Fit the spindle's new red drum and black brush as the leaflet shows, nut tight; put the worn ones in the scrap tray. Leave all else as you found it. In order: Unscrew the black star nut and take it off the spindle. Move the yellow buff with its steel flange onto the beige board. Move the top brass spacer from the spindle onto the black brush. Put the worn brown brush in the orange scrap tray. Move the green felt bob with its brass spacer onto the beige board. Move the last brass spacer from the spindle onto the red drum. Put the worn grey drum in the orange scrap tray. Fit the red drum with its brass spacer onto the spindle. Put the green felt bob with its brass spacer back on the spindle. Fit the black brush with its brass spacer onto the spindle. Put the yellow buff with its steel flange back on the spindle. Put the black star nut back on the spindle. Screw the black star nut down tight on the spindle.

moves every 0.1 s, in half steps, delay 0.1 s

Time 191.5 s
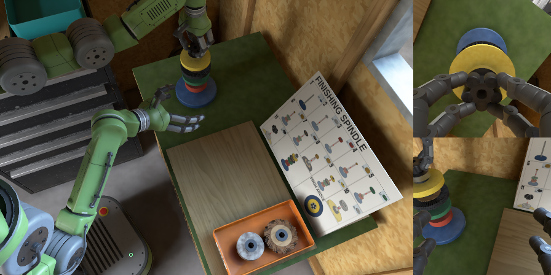C564 R488710374566550556565500424116t518434647i518566647m482566647r482434647e418707273 L496708429500600501429499570029t518522646i518477646m482486644r482513644e430664392

L495498496498624501500
L495498496500624500500
L495500496500622500500
L495500496500622500500
L494500497500624500500m500501500r500498500
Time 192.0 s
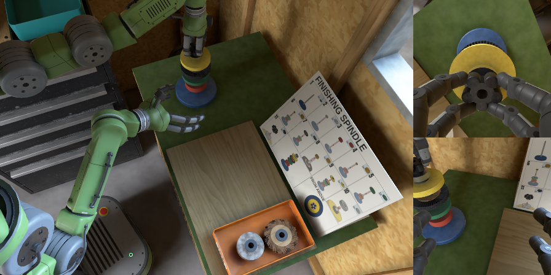C564 R488710374566550556565500424116t518434647i518566647m482566647r482434647e418707273 L496708428500600500539500592030t519523646i518477646m482486644r482514644e430661391

L494500497500624500500
L494498497500622500500
L494498497500622500500
L494500497500622500500i500514495m500499500
L495500498500622500500t500490497
